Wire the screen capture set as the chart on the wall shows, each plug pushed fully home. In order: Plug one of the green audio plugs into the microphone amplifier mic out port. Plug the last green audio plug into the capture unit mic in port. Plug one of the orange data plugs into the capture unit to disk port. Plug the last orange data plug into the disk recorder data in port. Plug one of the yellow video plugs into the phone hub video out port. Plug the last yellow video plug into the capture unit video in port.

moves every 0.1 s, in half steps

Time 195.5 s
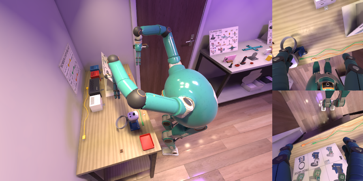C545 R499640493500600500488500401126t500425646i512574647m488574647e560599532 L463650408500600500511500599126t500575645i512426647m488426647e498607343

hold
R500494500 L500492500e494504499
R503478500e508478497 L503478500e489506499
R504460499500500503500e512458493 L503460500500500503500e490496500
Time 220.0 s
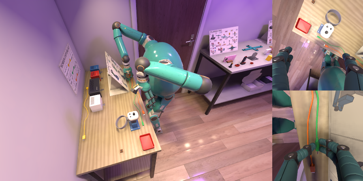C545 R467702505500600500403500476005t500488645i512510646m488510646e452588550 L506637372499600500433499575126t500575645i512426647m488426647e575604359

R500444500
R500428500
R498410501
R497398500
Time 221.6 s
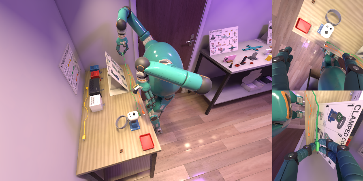C545 R463620490486598517409493460005t500488645i512510646m488510646e475561557 L506637372499600500433500575126t500575645i512426647m488426647e575604359

R482446433506476511500
R479466425499470511500
R475482417496468511500
R475490408495466509500e496506431
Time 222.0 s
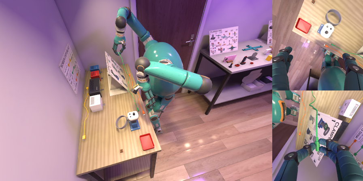C545 R458613474475596513420487441006t500488645i512510646m488510646e475560542 L506637372499600500433500575126t500575645i512426647m488426647e575604359

R474494403493464511500e499508434
R473494402493464511500e499512434
R472496404493466511500e497516436
R472496404493466511500e499518437
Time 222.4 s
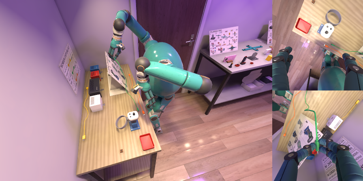C545 R452611453466594501439479424006t500488645i512510646m488510646e475563528 L506637372499600500433500575126t500575645i512426647m488426647e575604359

R472496404493466511500e502520435
R473496409495466509500
R475498417495470509500
R479498432495476509500
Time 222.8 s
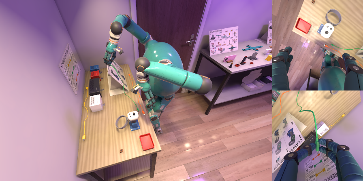C545 R447611434461592490460473412006t500488645i512510646m488510646e475568514 L506637371500600500433500575126t500575645i512426647m488426647e575604359

R487498452495482507500
R492498471497488502500
R496498488498496501500
hold
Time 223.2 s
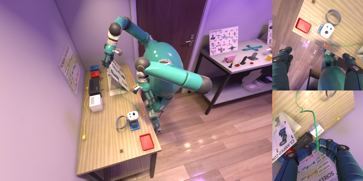C545 R445610428460591486466471410006t500488645i512510646m488510646e475571509 L506637372499600500433500575126t500575645i512426647m488426647e575604359

R500500500498500501500
hold
hold
hold
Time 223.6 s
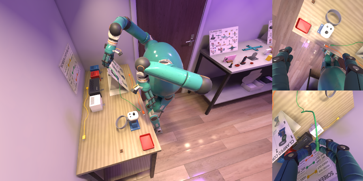C545 R445610428460590485467471410006t500488645i512510646m488510646e475570510 L506637372499600500433500575126t500575645i512426647m488426647e575604359

hold
hold
Re508492501
Re523480500
R501500502e532472498
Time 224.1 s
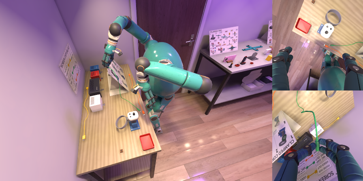C545 R445610428460590485467471410006t500488645i512510646m488510646e477568510 L506637372499600500433500575126t500575645i512426647m488426647e575604359

Re536472500
R500500500500500500500e536476494
Re532482492
Re528484493
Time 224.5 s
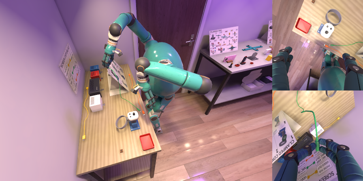C545 R445611428460590486467471410006t500488645i512510646m488510646e485564509 L506637372500600500433500575126t500575645i512426647m488426647e575604359

hold
hold
hold
hold
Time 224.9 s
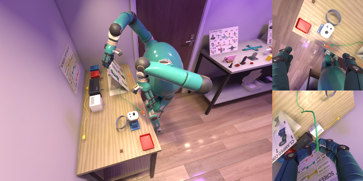C545 R445610428460590485467471410006t500488645i512510646m488510646e487562509 L506637372500600500433500575126t500575645i512426647m488426647e575604359

hold
R491518495502496499500
R476540486502490499500e463530492
R461566477503486498500
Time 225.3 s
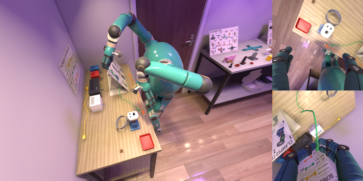C545 R443614427461591485470472409006t500488645i512510646m488510646e483565508 L506637372499600500433499575126t500575645i512426647m488426647e575604359

R450580473503482498500
R450588473503480498500
R453590476503482498500e463556479
R458592485503484495500e464556480
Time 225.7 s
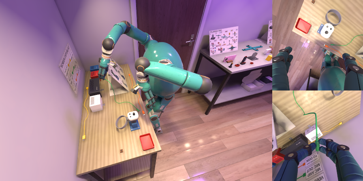C545 R432633421465592483481475405006t500488645i512510646m488510646e473577503 L506637372499600500433500575126t500575645i512426647m488426647e575604359

R464596493505488491500e465560485
R469600507507494487500e466560489
R477596516508498484500e467558491
R482598522508500484500e468558498
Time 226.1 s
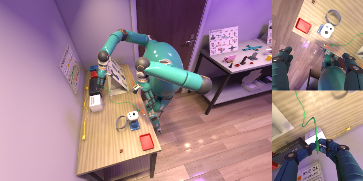C545 R426651422473595485485481403006t500488645i512510646m488510646e466590500 L506637372499600500433499575126t500575645i512426647m488426647e575604359

R486600527509502483500e469560499
R483594534508502481500t500511496i500489495m500491496e470560504
R484592544509502480500e469560509
R482578555508508484500e470542524
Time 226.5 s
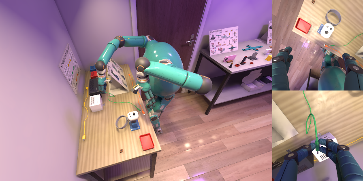C545 R422674429488599492482490402006t500488646i512510646m488510646e459603501 L506637371499600500433499575126t500575645i512426647m488426647e575604359

R481576569507514487500e466530537
R478558581507518489500e466514550
R478546591507518489500e466506557
R476532596505514491500e470498565
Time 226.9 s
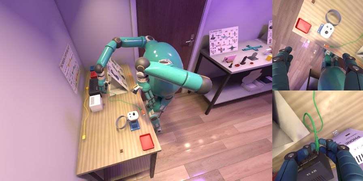C545 R419687444496600498471496404006t500487646i512510646m488510646e452607511 L506637372499600500433500575126t500575645i512426647m488426647e575604359

R478528597504510492500e472496571
R475516600e476488576
R473508601502500499500e481484579
R474504602500498500500e486482582
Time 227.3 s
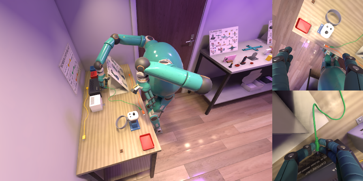C545 R413692468500600500466500406006t500487646i512510646m488510646e447605527 L506637372499600500433499575126t500575645i512426647m488426647e575604359

R476502601500496500500e489486583
R473500601e494488579
R473502601502498499500e499492575
R471498602500496500500e503492574
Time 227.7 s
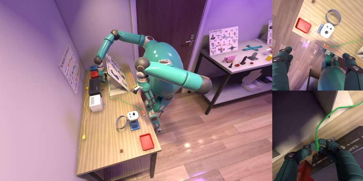C545 R407693490500600500467500405006t500487646i512510646m488510646e446602545 L506637372499600500433500575126t500575645i512426647m488426647e575604359

R473500601500494500500
R473504601502486499500
R473506598502476499500
R473508591500460500500t500513495i500490496e509510559
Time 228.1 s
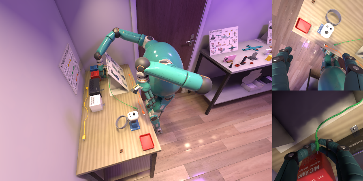C545 R402693512501600500478500403006t500487646i512510646m488510646e447603561 L506637372499600500433499575126t500575645i512426647m488426647e575604359

R476508578500448500500
R480510562500448500500
R483512549500454500500
R486514537502464499500
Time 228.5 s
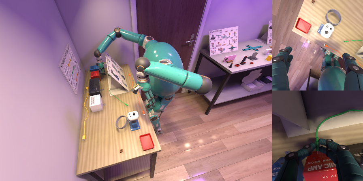C545 R398695525501600500510500401005t500488646i512510646m488510646e448607570 L506637372499600500433499575126t500575645i512426647m488426647e575604359

R488516527500476497500
R494510515500488497500
R499504506
hold
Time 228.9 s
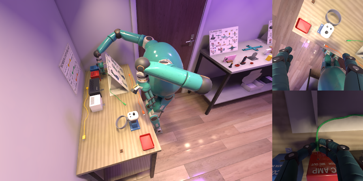C545 R396698530503600501525500403005t500488646i512510646m488510646e448609571 L506637372499600500433500575126t500575645i512426647m488426647e575604359

hold
R499500498
R494500499
R490502497
R489502496
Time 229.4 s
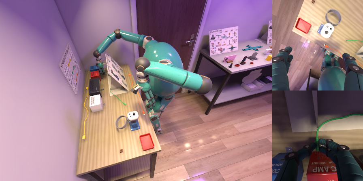C545 R395698530503600501525500403005t500488646i512510646m488510646e448610571 L506637372499600500433500575126t500575645i512426647m488426647e575604359

R489502496
R490502497
R492502499
R492500499
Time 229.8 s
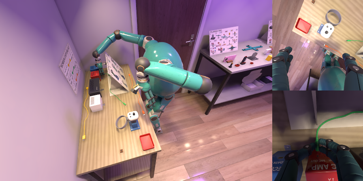C545 R393698529503600501525500403005t500488646i512510646m488510646e447611569 L506637372499600500433500575126t500575645i512426647m488426647e575604359

R490500497e497498490
R490500497
R490498497
R490498497
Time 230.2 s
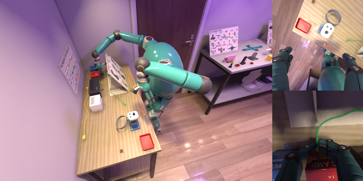C545 R391698529503600501525500403005t500488646i512510646m488510646e446611567 L506637372499600500433500575126t500575645i512426647m488426647e575604359

R489502499
R488502497
R488500497
R492500496
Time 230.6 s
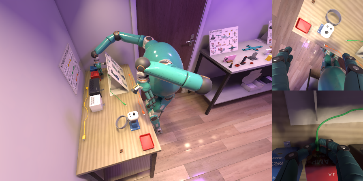C545 R390698528503600501525500403005t500488646i512510646m488511646e446612566 L506637372499600500433499575126t500575645i512426647m488426647e575604359

hold
hold
R497500500t500510496i500492497m500493498
R500502500500498503500t500504498i500497498m500497499
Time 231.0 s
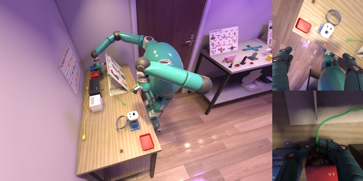C545 R390698528503600501525500403006t500488646i512511646m488511646e446612566 L506637372499600500433500575126t500575645i512426647m488426647e575604359

R504504502498488504500t500499500i500501500m500501500
R507508505498480507500t500498500i500502500m500502500
R507508505498486504500t500497500i500503500m500503500
R504506505498494501500t500497500i500503500m500504500
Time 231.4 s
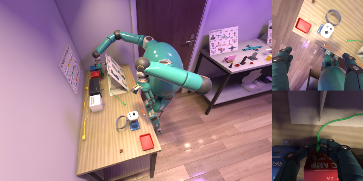C545 R390699529499600500535500406012t500485646i512514646m488513646e447612569 L506637372499600500433500575126t500575645i512426647m488426647e575604359

hold
Rt500506499i500496500m500497500
hold
Ri500495500
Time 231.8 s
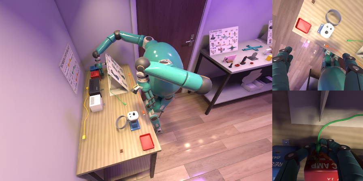C545 R391699529499600500535500406008t500488646i512513647m488513646e447612569 L506637372499600500433500575126t500575645i512426647m488426647e575604359

Ri500498499m500499500
Rt500508496i500493497m500495498
Rt500514493i500489495m500490496
Rt500516492i500488495m500488495
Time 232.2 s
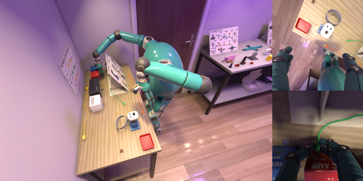C545 R391699529499600500535500406006t500489645i512512646m488512646e447612569 L506637372499600500433500575126t500575645i512426647m488426647e575604359

R493498498i500487495
R486498496
R481498495500500503500i500488495
R477498493499500506500
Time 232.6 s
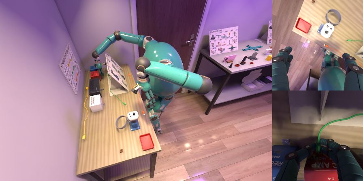C545 R390699529500600500535500406005t500490645i512512647m488512646e446613568 L506637372499600500433499575126t500575645i512426647m488426647e575604359

R474496493
R474496493
R478498495497500505500
hold
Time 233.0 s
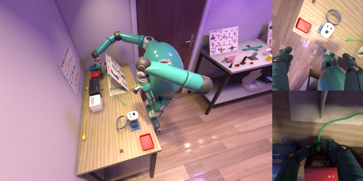C545 R389699529499600500535500406005t500490644i512512647m488512646e446614567 L506637372499600500433499575126t500575645i512426647m488426647e575604359

R483498495498500504500
R490498497
R499498498500502500500e503490500
R503498500e503488500
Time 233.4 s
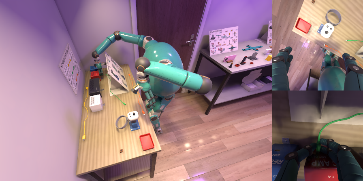C545 R389699529499600500535500406005t500490645i512512646m488512646e446613568 L506637372499600500433500575126t500575645i512426647m488426647e575604359

R504498499
R503498500
hold
hold
Rt500512494i500489496m500490496
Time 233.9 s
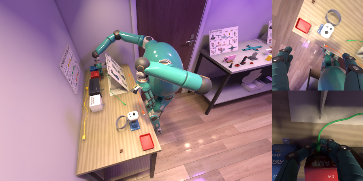C545 R389699529499600500534500406005t500490645i512512646m488512646e446612568 L506637372500600500433500575126t500575645i512426647m488426647e575604359

Rt500504498i500496498m500496498
Rt500495500i500503500m500503500
Rt500492501i500506500m500506500
Rt500492501i500506500
hold
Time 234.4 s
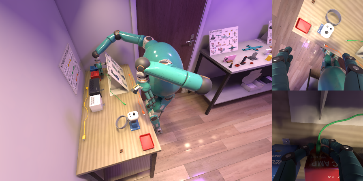C545 R389699529499600500534500406019t500482645i512518646m488517646e447612568 L506637372499600500433500575126t500575645i512426647m488426647e575604359

Rt500498500i500501500
hold
R502496499
R503488500
R504474502
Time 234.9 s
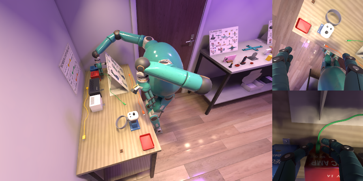C545 R390698529499600500534500406020t500481645i512518646m488518646e447611569 L506637372500600500433500575126t500575645i512426647m488426647e575604359

R507458502
R511460488500492497500t500499500i500502500m500501500
R514478466503482495500
R520492438505470491500
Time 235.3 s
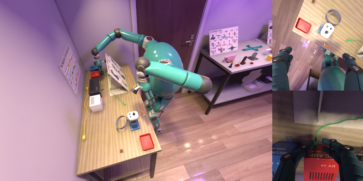C545 R392691527500600500538500408021t500480645i512519646m488519646e447608568 L506637372499600500433500575126t500575645i512426647m488426647e575604359

R527494415505462491500e484500436
R532494403505460491500e486498424
R535494400504464492500e489502425
R537498402501462492500e491510428
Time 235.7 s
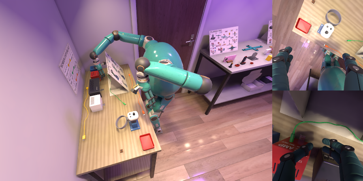C545 R399690506507600505564500423023t500480645i512520646m488519646e444608553 L506637371500600500433500575126t500575645i512426647m488426647e575604359

R537494402498454491500e494510428
R538496400498448491500e497514426
R538498400498450491500e500516423
R535494400497452492500e505516419
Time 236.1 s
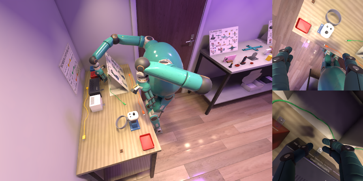C545 R406689488511599507584495447023t500480645i512520646m488519646e444611537 L506637372500600500433500575126t500575645i512426647m488426647e575604359

R537494402497456492500e509518418
R540494402497456492500e517520415
R542498402497456492500e523524410
R545498403497454492500e530524407
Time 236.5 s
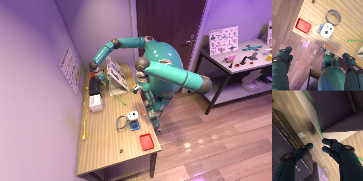C545 R415687464514599510598488482023t500480645i512520646m488519646e447615519 L506637372499600500433500575126t500575645i512426647m488426647e575604359

R549502405497452492500
R553502409496452495500
R558502413494454499500
R567506421491458502500
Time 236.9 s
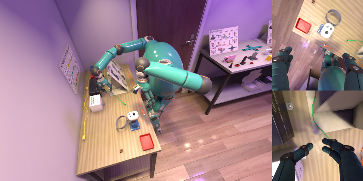C545 R425688446515598512598484513023t500480645i512520646m488519646e456621501 L506637372500600500433500575126t500575645i512426647m488426647e575604359

R575510427489460506500e523488468
R583514437488460507500e516478485
R591516448486460508500
R593518459486462508500
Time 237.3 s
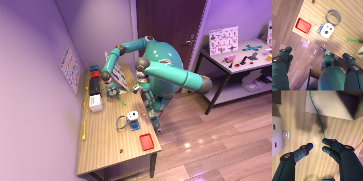C545 R444691430506600508588491547023t500480645i512520646m488519646e459618496 L506637372500600500433500575126t500575645i512426647m488426647e575604359

R583516467488464507500
R567514472489470506500
R549510479492478503500e508492494
R531506488496486501500e506492495
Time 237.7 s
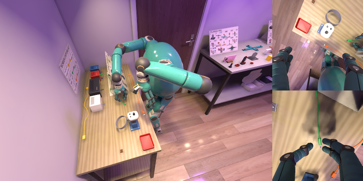C545 R458694423500600501576499565023t500480645i512520646m488519646e461615495 L506637372500600500433500575126t500575645i512426647m488426647e575604359

R512504496497494500500
hold
hold
R500500500
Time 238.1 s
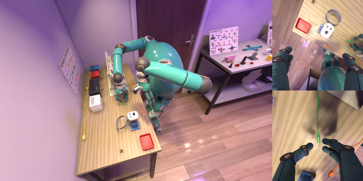C545 R460695423500600500574500567023t500480645i512520646m488519646e461615494 L506637372499600500433500575126t500575645i512426647m488426647e575604359

R502504499
R502514499500498500500
R500528500500496500500
R500538500500494500500
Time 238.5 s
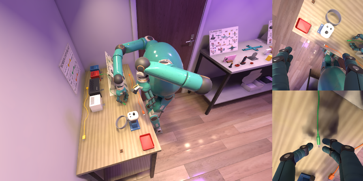C545 R460699423500600500573500569023t500480645i512520646m488519646e461617494 L506637372499600500433500575126t500575645i512426647m488426647e575604359

R500542500
R500540500
R500532500
R502522499
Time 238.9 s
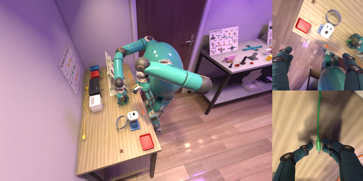C545 R460706423500600500572500570023t500480645i512520646m488519646e461623493 L506637372499600500433500575126t500575645i512426647m488426647e575604359

R500512500e505502496
R500506500e503498498
hold
Rt500499501i500499501
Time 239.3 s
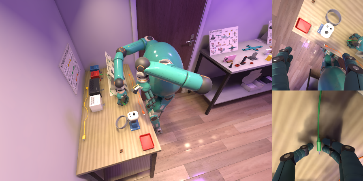C545 R460707423500600500572500570022t500480645i512520646m488519646e462623493 L506637372500600500433500575126t500575645i512426647m488426647e575604359

Rt500504500i500496500m500496500
hold
Rt500504500i500495500m500496500
Rt500504500i500496500m500496500
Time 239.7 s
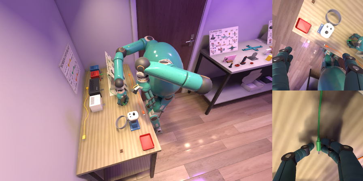C545 R460707422500600500572500570016t500483645i512516646m488515646e461623493 L506637372500600500433500575126t500575645i512426647m488426647e575604359

Rt500504500i500496500m500496500
Rt500505500i500496500m500496500
Ri500496500m500495500
Rt500505500i500496500
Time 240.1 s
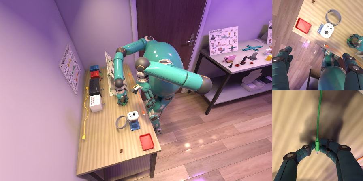C545 R459707422499600499572501570009t500486646i512513647m488511647e461623493 L506637372499600500433500575126t500575645i512426647m488426647e575604359

Rt500501500i500495500m500495500
R502508503t500503499i500499499m500498499
Rt500508497i500496498m500495498
Rt500513494i500493496m500493496
